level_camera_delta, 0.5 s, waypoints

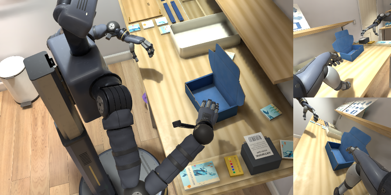R 87 1101 806, -5 94 35, 34 -31 89, 96, tips 15 -36 106, 21 130 107, 3 130 108, -13 131 104, -30 124 84. L -160 1103 1243, 30 82 -49, -89 42 17, 70, tips 15 -4 124, 21 -89 125, 4 -89 125, -13 -90 122, -27 -91 109. Base. Camera 2030, -10 75 66, 99 13 0

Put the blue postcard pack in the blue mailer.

R490520440487482485500t500515512i500485512m501485512r500486512l502488511 L500499500t500499500i500500500m500500500r500500500l500500500 B500500500
